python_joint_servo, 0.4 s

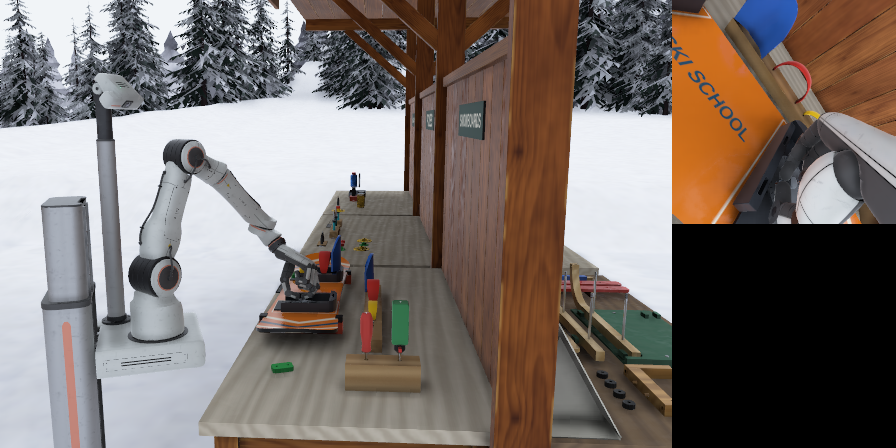R joints -36 14 119 -70 58 69, 536 174 67, -9 -30 -95, 96 -28 0, 0, tips 24 52 155, 26 77 157, 9 62 97, -14 58 87, -31 57 78. Torso joints 451. Base. Camera 46 -1780 677, 30 94 -17, 95 -30 0
arm.servo_j([-0.631, 0.250, 2.072, -1.230, 1.019, 1.198])
arm.gripper.move(0.000)
arm.move_thumb(0.024, 0.052, 0.155)
arm.move_index(0.026, 0.077, 0.157)
arm.move_middle(0.009, 0.062, 0.097)
arm.move_ring(-0.014, 0.058, 0.087)
arm.move_little(-0.031, 0.057, 0.078)
torso.move(0.451)
base.move(0.000, 0.000, 0.000)

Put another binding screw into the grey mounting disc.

arm.servo_j([-0.631, 0.255, 2.073, -1.233, 1.014, 1.206])
arm.move_thumb(0.024, 0.055, 0.154)
arm.move_index(0.026, 0.074, 0.156)
arm.move_middle(0.009, 0.063, 0.097)
arm.move_ring(-0.015, 0.058, 0.086)
arm.move_little(-0.030, 0.057, 0.078)
